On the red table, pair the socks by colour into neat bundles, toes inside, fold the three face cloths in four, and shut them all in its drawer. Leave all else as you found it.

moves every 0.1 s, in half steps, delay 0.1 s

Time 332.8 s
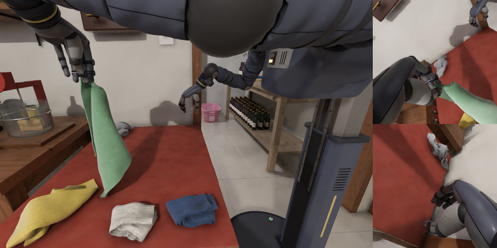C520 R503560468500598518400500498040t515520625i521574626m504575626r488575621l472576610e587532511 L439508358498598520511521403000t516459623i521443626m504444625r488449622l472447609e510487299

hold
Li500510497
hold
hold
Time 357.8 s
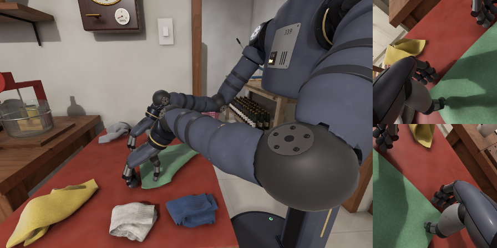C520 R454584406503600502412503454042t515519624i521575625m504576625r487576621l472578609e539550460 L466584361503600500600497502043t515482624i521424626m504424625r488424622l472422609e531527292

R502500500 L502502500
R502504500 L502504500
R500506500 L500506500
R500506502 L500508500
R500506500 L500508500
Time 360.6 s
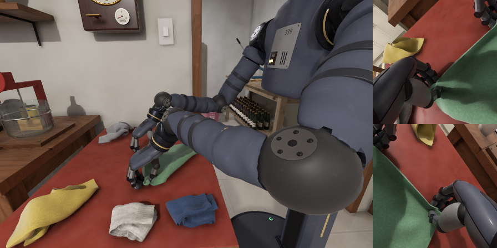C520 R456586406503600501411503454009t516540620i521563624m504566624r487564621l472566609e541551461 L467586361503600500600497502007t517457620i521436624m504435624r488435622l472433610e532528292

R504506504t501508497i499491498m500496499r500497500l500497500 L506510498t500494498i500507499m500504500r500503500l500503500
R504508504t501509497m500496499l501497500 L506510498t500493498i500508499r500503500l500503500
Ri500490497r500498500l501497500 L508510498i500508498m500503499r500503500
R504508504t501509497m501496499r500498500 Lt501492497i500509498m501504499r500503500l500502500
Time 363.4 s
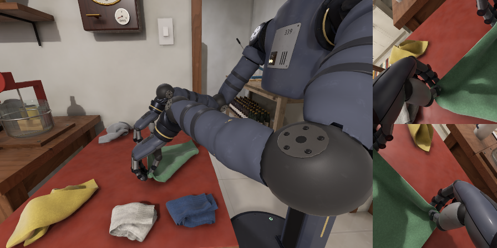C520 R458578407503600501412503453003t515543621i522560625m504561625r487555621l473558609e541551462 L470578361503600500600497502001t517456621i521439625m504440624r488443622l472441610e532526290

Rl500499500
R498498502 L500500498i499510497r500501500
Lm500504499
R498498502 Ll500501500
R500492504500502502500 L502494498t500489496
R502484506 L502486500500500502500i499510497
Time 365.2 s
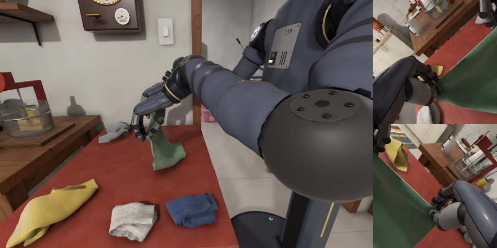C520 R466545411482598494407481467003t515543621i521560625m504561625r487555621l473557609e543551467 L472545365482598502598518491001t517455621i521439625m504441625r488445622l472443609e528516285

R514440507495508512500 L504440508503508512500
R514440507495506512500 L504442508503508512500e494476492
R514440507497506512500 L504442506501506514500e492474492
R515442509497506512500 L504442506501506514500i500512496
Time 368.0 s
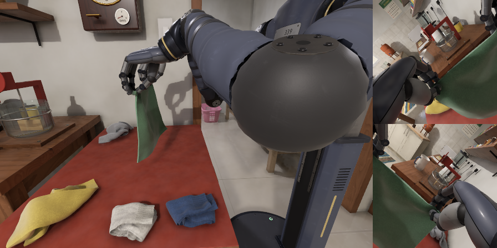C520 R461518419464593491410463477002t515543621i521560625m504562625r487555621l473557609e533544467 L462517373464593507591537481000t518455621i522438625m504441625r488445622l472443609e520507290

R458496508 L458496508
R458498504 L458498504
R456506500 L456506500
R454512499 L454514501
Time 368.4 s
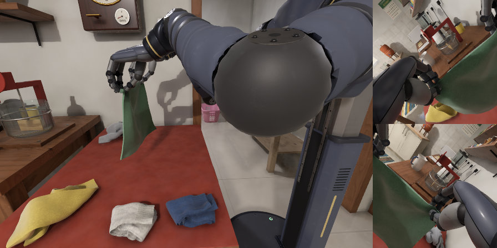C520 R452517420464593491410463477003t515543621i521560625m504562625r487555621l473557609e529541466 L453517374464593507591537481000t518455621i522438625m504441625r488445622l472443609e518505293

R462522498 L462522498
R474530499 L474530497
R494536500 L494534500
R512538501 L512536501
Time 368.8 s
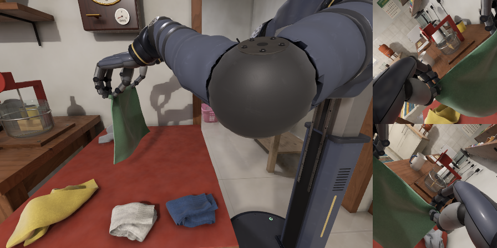C520 R445523420464593491410463477003t515543621i521560625m504562625r487555621l473557609e531542466 L446522374464593507591537481000t518455621i522438625m504441625r488445622l472443609e518508294

R526538501 L526540501500500502500
R532540500 L532542500e517518487
R534540500 L532540500
R532538500 L532536500
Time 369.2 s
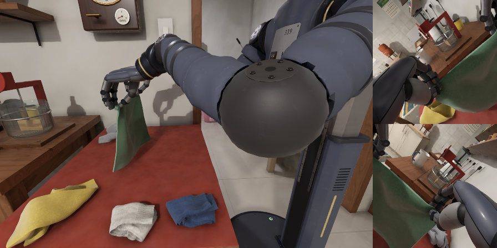C520 R450531420464593491410462478002t515543621i521560625m504562625r487555621l473557609e539548468 L451531374463593507591538481000t518455621i522438625m504441625r488445622l472443609e521513292

R532536502 L534536502
R532534502 L534534502
R536532502 L534532500
R536530500 L536532500
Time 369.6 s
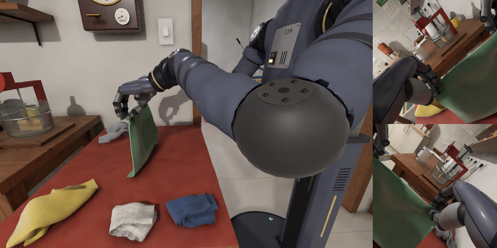C520 R457539420464593491410462478002t515543621i521560625m504562625r487555621l473557609e548552470 L458538375463593507591538481000t518455621i522438625m504441625r488445622l472443609e525517290

R536530500 L538532502
R538530502 L538530502
R538530502 L538530502
R538530502 L538530502e516514493
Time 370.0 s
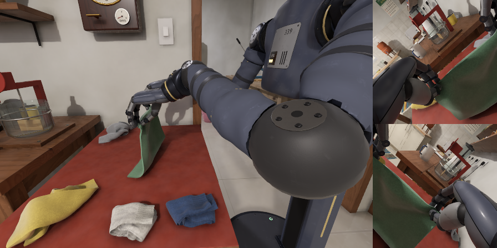C520 R465545421464593491410462478002t515543621i521560625m504562625r487555621l473557609e557555472 L466545375463593508591538481000t518455621i522438625m504441625r488445622l472443609e529522289

R538530502 L538530502
R538530500 L536530500
R538530500 L536530502
R536530502 L536530502
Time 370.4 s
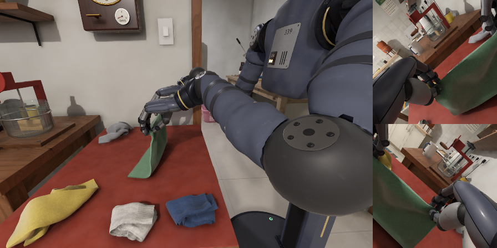C520 R473552421464593491410462478002t515543621i521560625m504562625r487555621l473557609e568558474 L474552375463593507591538481000t518455621i522438625m504441625r488445622l472443609e533526287

R536530502 L538530502
R538530500 L538530500
R538530500 L538528500
R538530502 L538528502e516512495
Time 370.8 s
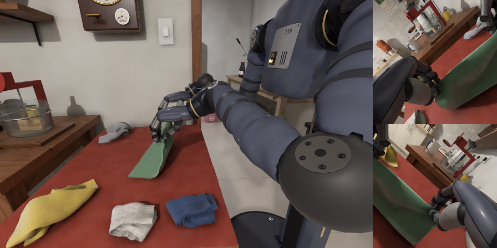C520 R481558421464593491410462478002t515543621i521560625m504562625r487555621l473557609e579558475 L482558375463593507591538481000t518455621i522438625m504441625r488445622l472443609e538530287

R534526502 L534526502
R528522500 L528522500
R520516501 L520516501
R512510501 L514510501
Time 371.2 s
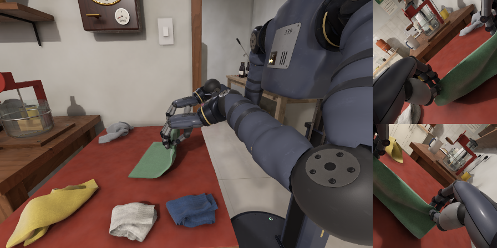C520 R488563421464593491410463478002t515543621i521560625m504562625r487555621l473557609e587558477 L489563375463593508591538481000t518455621i522438625m504441625r488445622l472443609e541532286

R506504502 L506506502
hold
R500500500 L500500500
hold
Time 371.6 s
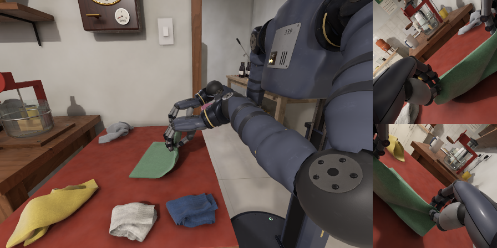C520 R489564421464593491410463478002t515543621i521560625m504562625r487555621l473557609e588558477 L490564375463593507591538481000t518455621i522438625m504441625r488445622l472443609e541533286

hold
R498500500 L496500500500502498500
R494500500500502498500 L490500501
R486500501502504496500 L480500499498504496500
R480500499502506494500 L472500500498506492500
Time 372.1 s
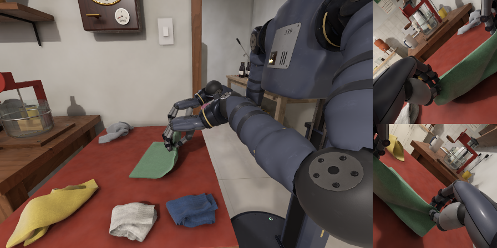C520 R488564421465593492409464479003t515543621i521560625m504562625r487555621l473557609e586558476 L488564375465593507591536479000t518455621i522438625m504441625r488445622l472443609e540532286

R476500499502506492500 L466498500499506490500
R474500499501506490500 L462500500499506490500
R472500502503506490500 L462500502498508492500
R472502500503506490500 L462500502498508492500e476476501
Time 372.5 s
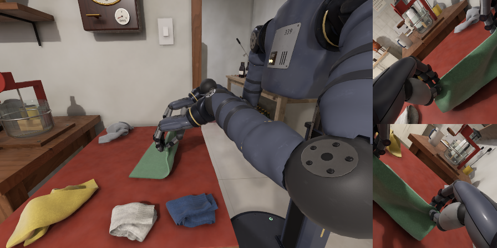C520 R483564421471596495406471482003t514543621i521560625m504562625r487555621l473557609e578560472 L481564376472596507592529474000t518455621i522438625m504441625r488445622l472443609e536528286

R472504500502506492500i499488496 L462502500497506490500e474476503
R472506500502506492500 L462506498497504490500
R472508500501506490500 L464510500497504490500
R470512498501504490500i499488496m500494498 L464512500498506492500
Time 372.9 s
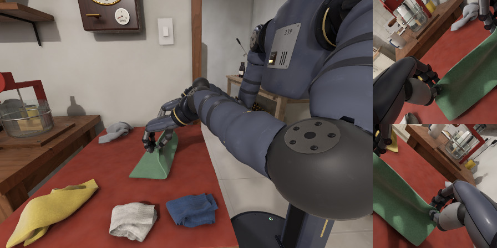C520 R477566421478597497404477486003t514543621i521560625m504562625r487555621l473557609e570560468 L473566376479598506593522470000t518455621i522439625m504441625r488445622l472443609e531524288

R470516500501504490500 L464516500498506492500
R472520500502504492500 L466520500497504490500
R474522499502504492500r500499500 L468522500497502490500
R478524499501504490500i499488496 L472524502498502492500
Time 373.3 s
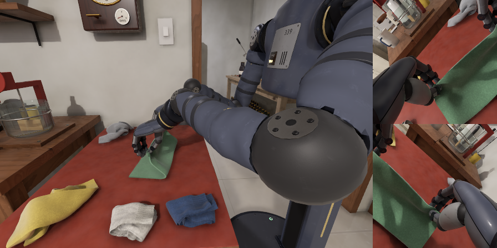C520 R471570421484599498402484489003t514543621i521559626m504561625r487555621l473557609e564560465 L466570376486599505593515467000t518455621i522439625m504442624r488445622l472443609e528522291

R480526499501502490500t503513496l500499500 L476526501498502492500
R480526501502502492500t503513495 L478528501497502490500
R484526501502502492500t503514495m500494498 L480528501498502492500
R488526501500502492500i499487495r500499500l500499500 L484524503498502494500e487494515
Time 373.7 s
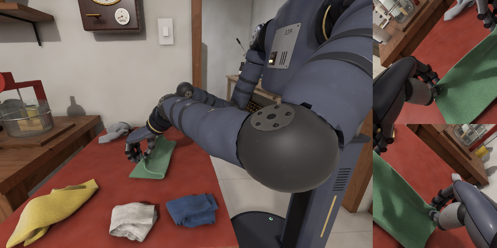C520 R467576421491600500401491490003t514543622i521559626m504561625r487554621l472556609e560559462 L461576376493600503593508465000t518455621i522439625m504442624r488445622l472443609e525522294

R492520500500502494500 L492518500498502494500
R496512502m501493497 L496510502
L500506500t499488495
Li499512496r500501500
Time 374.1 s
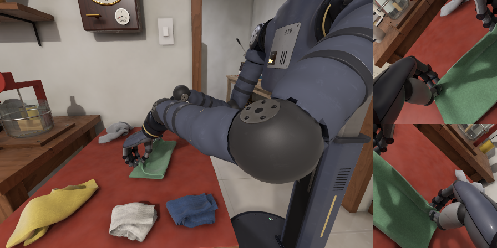C520 R466579422494600499401494491003t514542622i521559626m504561625r487553621l472555609e559559462 L460579376495600502593505464000t518456621i522439625m504442624r488445622l472443609e524522296

R500500500t503514494 L500500498
hold
hold
R500502500500500498500 L500502500
R498504500 L498506500498500498500
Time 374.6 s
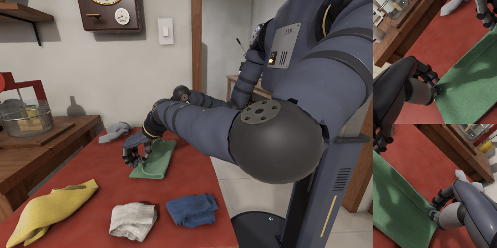C520 R466579422495600499401495491003t514543622i521559626m504561625r487553621l472555609e559559462 L460579376495600502593505464000t518455622i521439625m504442624r488446622l472443609e524522296

R496508500500500496500 L496512500498500496500
R496514500502498494500 L496514500498498496500
R496516500502498494500 L496516502498498496500
R496516500500500494500 L496516502498500496500
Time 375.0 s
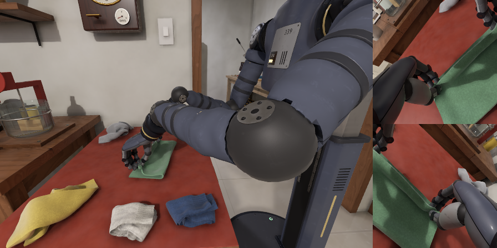C520 R465582422498600500401498490003t514542622i521559626m504561625r487553621l472555609e557558461 L459582376498600500594502465000t518456622i521439625m504442624r488446622l472443609e523522298

R498512500500500496500 L498512500498500496500
R498508500 L498508500
Lm501504499
hold
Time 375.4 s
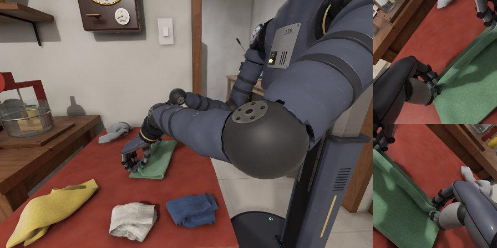C520 R465584422500600500400500490003t514542622i521559626m504561625r487553621l472555609e557558461 L459584376500600499594500465000t518456622i521439625m504442624r488446622l472443609e523523299

hold
R498500500t503512496i500488496m500494498 L498500500t499489495l500501500
R496500500t503511496i500489496 L496500500t499490496i499511497
R496500498t502506498i500491497m500496498r500502500l500502500 L496500502t498495498i499509497m500502499r500499500l500499500
R496500498t501497501i500498499m500499499r500506500l500506500 L496500502t498505501i500503499m500498500r500494500l500494500
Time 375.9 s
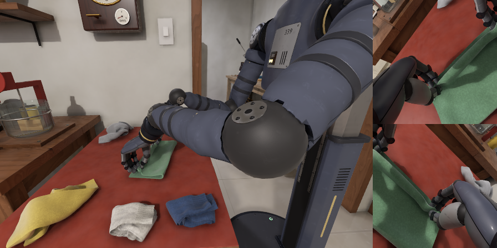C520 R464584422500600500400500490003t514542622i521559626m504561626r487553621l472555609e556558461 L458584376500600499594500465000t518456622i521439626m504442625r488446622l472444609e523523299

R494500500t501490502i500503500m500502500r500509500l500507500 L496498502t497512503i500499500m500495501r500492500
R494500500t501490502l500508500 L494498502t497513503i500498500m500495501r500493500l500493500
R494500500t501487501i499507500m500505500r500507500l500508500 L494500502t498514502i500494500m500493501r500493500l501493500
R496500498t500494501i500503500m500502500r500503500l500504500 L496500500t499506500i500497500m500497500r500497500l501496500
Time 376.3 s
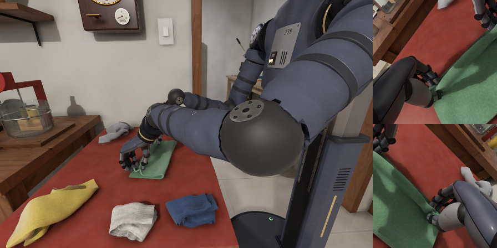C520 R463584422500600500400500490017t515531624i521562626m504563626r487563621l472565609e555558460 L457584377500600499594500465017t515469625i521437625m504437626r488437622l472435610e522523300

R496498498t500494500i500506500m500505500r500506500l500506500e490496509 L496500500t500507500i500495500m500495500r500494500l500494500
R496498500t500498500i500503500m500503500r500503500l500503500e487494515 L496500500i500497500m500498500r500497500l500497500
R496500502t500495500i500506500m500506500r500506500l500506500e491494511 L496500502t500506500i500494500m500494500r500494500l500494500
R496500498t500498500i500502500m500502500r500502500l500502500 L496500502t500502500i500497500m500497500r500497500l500497500
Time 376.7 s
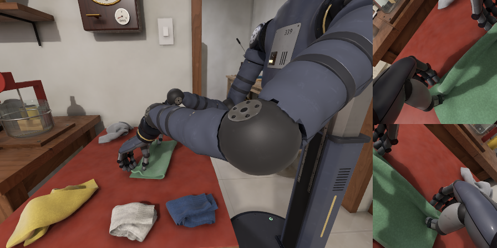C520 R462584422500600500400500490027t515526625i521568626m504568626r487568621l472570609e553557462 L456584377500600499594500465028t515475625i521432625m504432626r488432622l473430610e522523301

R496500498t500494500i500505500m500505500r500506500l500506500 L496500502t500505500i500494500m500494500r500494500l500494500
R496500498t500497500i500502500m500502500r500503500l500503500 L496500502t500503500i500497500m500497500r500497500l500497500
R494500498t500493500i500506500m500506500r500507500l500506500 L494500502t500506500i500494500m500494500r500494500l500494500
Rt500495500
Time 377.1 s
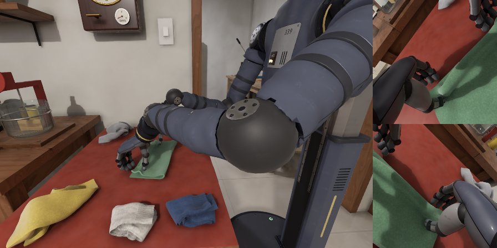C520 R461584421500600500400500490037t515521625i521572626m504573626r487574622l472576609e553557462 L455584378500600499594500465038t515479625i521427625m504427626r488426622l472424610e521522302

R498500500
Rr500501500
L500498500
Lt501501500
R500498500
R500494500 L500494500
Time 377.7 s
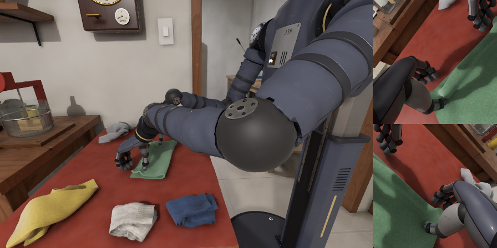C520 R461584421500600500400500490044t515517625i521576626m504576626r487577622l472578609e552556462 L455584378500600499594500465044t515483624i521424625m504423626r488423622l472421610e521522302

R500486500 L500486500
R500472500 L500474500
R500462500 L500462500
R500462502 L500460500
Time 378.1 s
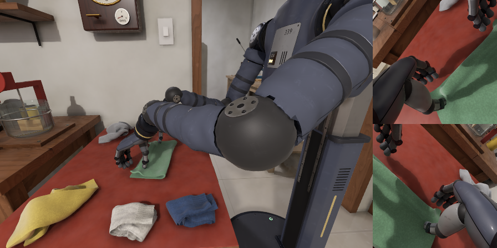C520 R461580421500600500400500490044t515517625i521576626m504576626r487577622l472578609e551556462 L455580378500600499594500465044t515483624i521424625m504423626r488423622l472421610e520521301

R500468502 L500466498
R502474506500500498500 L502474492500502498500
R505480510 L503478486500504500500
R507482518500498500500 L505480478500506500500
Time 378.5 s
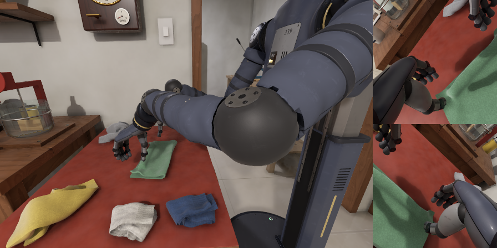C520 R461573422501600500400501490044t515517625i521576626m504576626r487577622l472578609e549555463 L455573377500600499593500464044t515483624i521424625m504423626r488423622l472421610e520518298

R509484524 L506482470500508500500e506478468
R512486531500496500500 L506482464500510500500
R514488535 L508484456500512500500
R516490543500496500500 L511488449500516498500
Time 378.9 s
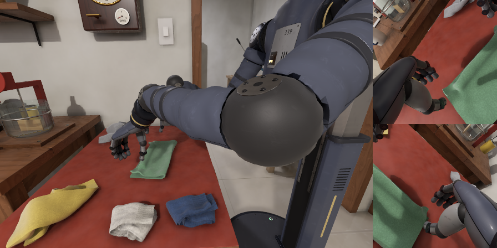C520 R463570428500600500401500488044t515517625i521576626m504576626r487577622l472578609e551555468 L456569370499600499591500458044t515483624i521424625m504423626r488423622l472421610e522514291

R519490547500494500500 L511488441500516500500
R519492553500494500500 L512490435500518500500
R521494555500494500500 L512492431500520500500
R521496555500494500500 L512496435502518500500
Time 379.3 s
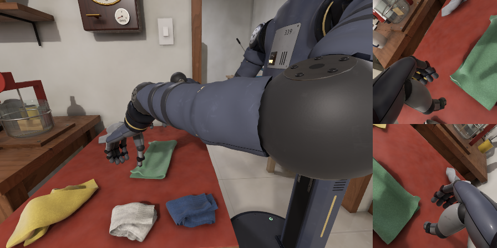C520 R467568438500600500401500484044t515517625i521576626m504576626r487577622l472578609e556554476 L458567357500600499585500447044t515483624i521424625m504423626r488423622l472421610e529509280

R519498549 L511498441502516498500
R512498535500496498500 L510500455500512498500
R507500522 L504498472500508500500
R503500512 L501500488500504500500
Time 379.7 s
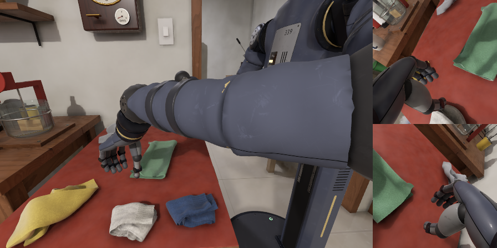C520 R470567447500600500402500481044t515517625i521576626m504576626r487577622l472578609e560552482 L460566346500600500579500438044t515483624i521424625m504423626r488423622l472421610e534506274

L500500496
hold
hold
R502500500 L503500510500504500500
R502500502500502500500 L505500522500508500500
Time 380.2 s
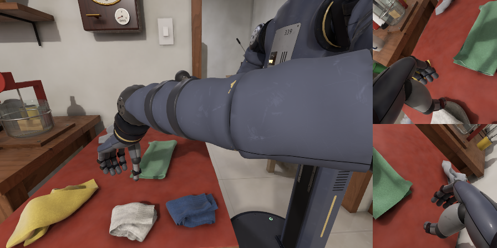C520 R471568448501600500402501481044t515517625i521576626m504576626r487577622l472578609e560552483 L460566345500600500578500437044t515483624i521424625m504423626r488423622l472421610e534506274

R502500506 L508500544500514500500e479498517
R502500506500504500500 L511500563500522500500
R502500508500506500500 L512502579500528500500
R505498510500508500500 L513502587500530500500
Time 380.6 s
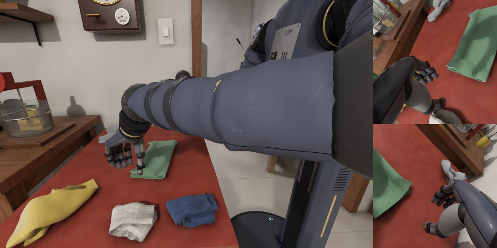C520 R471568449501600500401501483044t515517625i521576626m504576626r487577622l472578609e561552483 L462566356500600500569500428044t515483624i521424625m504423626r488423622l472421610e529507279

R505498510500508500500 L513502591500532500500
R505498510500506500500 L515502589500534500500
R504498508500506500500 L515504589500534500500
R505498510500508500500 L513504587500532500500
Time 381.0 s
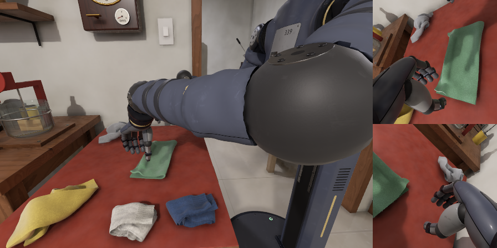C520 R472567451501600500401501488044t515517625i521576626m504576626r487577622l472578609e562553483 L466567375500600500550500413044t515483624i521424625m504423626r488423622l472421610e521510290

R505498510500508500500 L513504585500532500500e463504564
R503500510500508500500 L511504586500534500500e466502566
R503500512500510500500 L511504586500536500500
R505498512500510500500 L511506586500536500500
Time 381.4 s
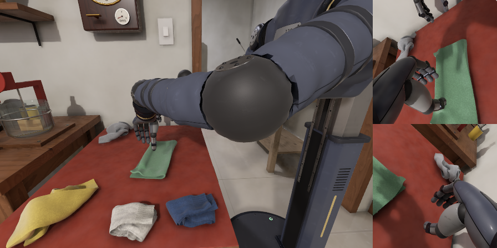C520 R473567453501600500400501494044t515517625i521576626m504576626r487577622l472578609e563553483 L468568393500600499527499404044t515483624i521424625m504423626r488423622l472421610e514511305

R505496512500510500500 L509508584502536500500
R505498512502510500500 L508512582502534500500
R505498510502510500500 L510514578500530500500
R502498508500508500500 L510518574500526500500
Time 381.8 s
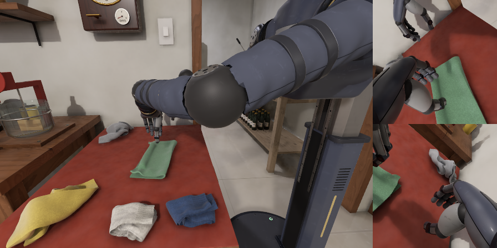C520 R474567455501600500400501502044t515517625i521576626m504576626r487577622l472578609e564553482 L470570411500600500501500400044t515483624i521424625m504423626r488423622l472421610e510514323

R502500506500506500500 L510526566500518502500
R502500506500504500500 L509534554500512502500
R502500504500504500500 L508532536500506500500e504508542
L505522520
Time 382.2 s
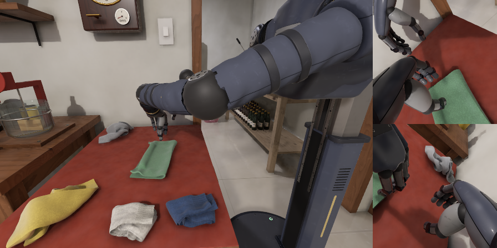C520 R474566457501600500400501506044t515517625i521576626m504576626r487577622l472578609e565554482 L473576424500600499488499401044t515483624i521424625m504423626r488423622l472421610e510516337

L500510508500502502500
hold
L500500500
hold
